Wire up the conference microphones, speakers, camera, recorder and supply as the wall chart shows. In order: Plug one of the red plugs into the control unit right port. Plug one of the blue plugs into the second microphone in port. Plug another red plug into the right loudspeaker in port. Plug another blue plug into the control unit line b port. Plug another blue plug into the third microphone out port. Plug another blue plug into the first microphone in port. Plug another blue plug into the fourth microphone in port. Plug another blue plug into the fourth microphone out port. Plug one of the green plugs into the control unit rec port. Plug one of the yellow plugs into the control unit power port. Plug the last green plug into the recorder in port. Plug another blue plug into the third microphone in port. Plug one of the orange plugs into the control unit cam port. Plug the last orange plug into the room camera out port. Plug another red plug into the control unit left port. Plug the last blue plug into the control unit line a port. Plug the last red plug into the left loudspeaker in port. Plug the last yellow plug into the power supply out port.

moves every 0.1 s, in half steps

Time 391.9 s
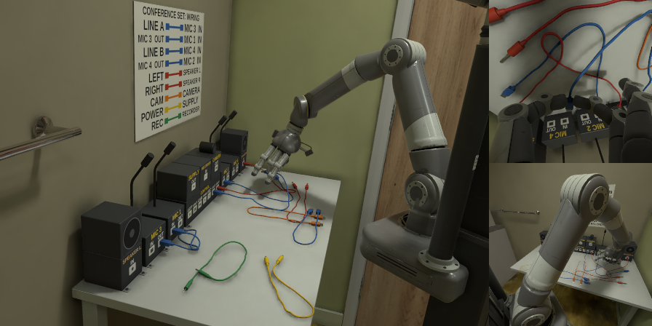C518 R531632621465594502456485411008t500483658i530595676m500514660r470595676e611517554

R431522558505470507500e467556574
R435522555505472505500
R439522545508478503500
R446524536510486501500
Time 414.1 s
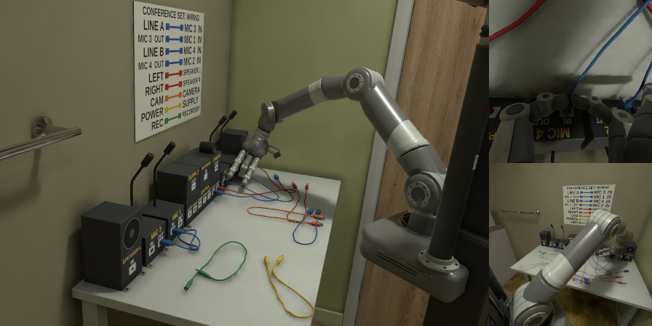C518 R505643638465593498479490403004t500485658i530624657m500512660r470624657e594539574

Rm500495500
Rm500495500
Rt500504498i500499501m500495497r500499501
Rt500513494i500494505m500484489r500496504
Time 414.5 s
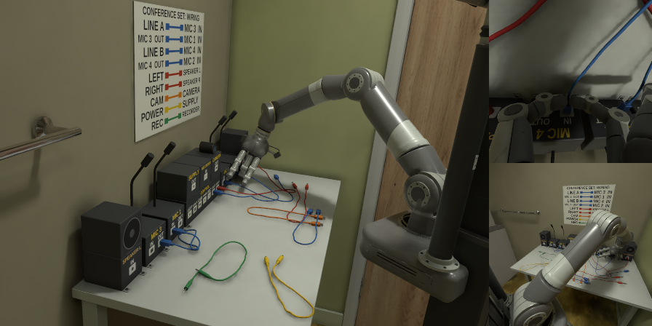C518 R505642638464593498479490403000t500483657i530624657m500507660r470624657e594539574

Rt500515493i500493506m500482488r500493506
Rt500512494i500492506m500485490r500492506
R500498498t500512494i500492506m500484490r500492506
R498498498i500492506m500483489r500492506
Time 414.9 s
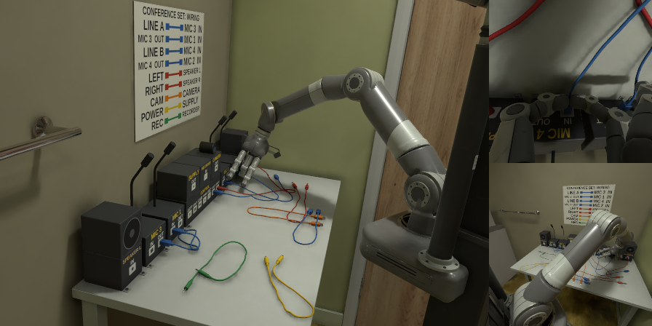C518 R505642638465593498479490403000t500486658i530615664m500507660r470615664e594539574

R494498501t500510495i500492505m500486492r500492505
R490498502t500512493i500492505m500483489r500492505
R481496503t500514492i500492505m500480487r500492505
R475496504i500492505m500479486r500492505
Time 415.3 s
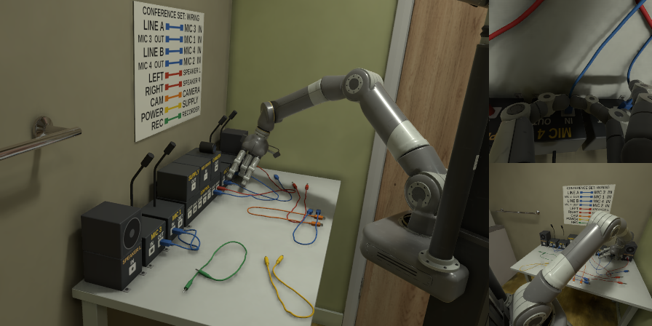C518 R505642638465594498478489403000t500486658i530608669m500508660r470606670e593540574

R471496506t500514491i500492505m500478485r500492504
R469496507t500515491i500492504r500494503
R467496505i500494503m500476484
Rt500515491i500497502r500498501
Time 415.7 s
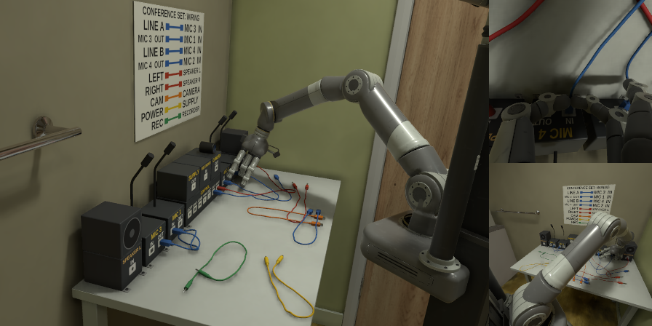C518 R505642638465594497478489403000t500487657i530601673m500509660r470602673e592541575

R467496503m500475483
Rt500515490m500474482
hold
Rt500516489i500498500m500473481
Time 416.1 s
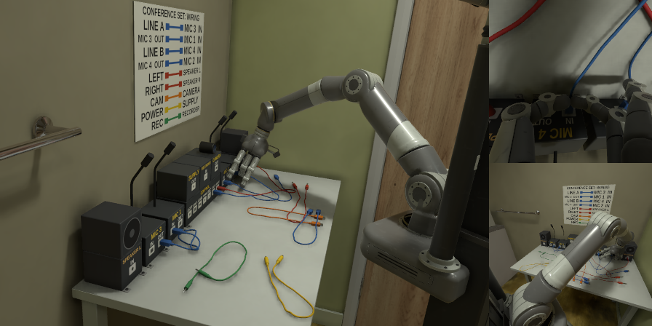C518 R505642638465594497478489403000t500487657i530601674m500509660r470602673e592541575

Ri500499500
R469496505t500510493i500506497m500481487r500503499
R471496504t500499498i500517490m500498496r500510494
R475496504t500491501i500519487m500510500r500519488
R479496503502498500500t500489502i500519485m500512501r500516489
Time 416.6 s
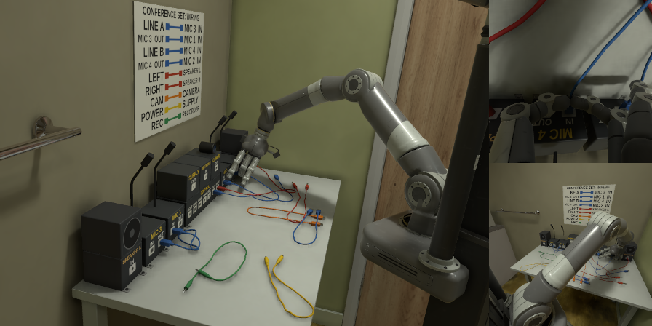C518 R505643638465594498478489403000t500487656i530614666m500510658r470610668e593541575

R488494502t500488503i500511491m500513503r500514489
R494492501500498500500t500487504i500508493m500507502
R499492504500500500500t500488504i500502498m500502501
R503492505t500489504m500499500
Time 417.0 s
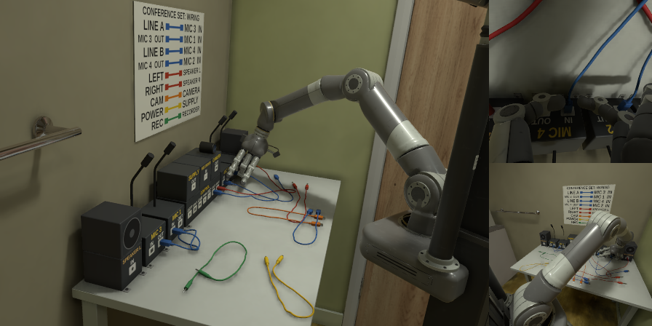C518 R505642638465594498478489403022t500477657i530625656m500522660r470624658e593540574

R510486501t500497502
R512476500500500500500t500503500
R516468498500504500500t500505499
R523464497500508500500
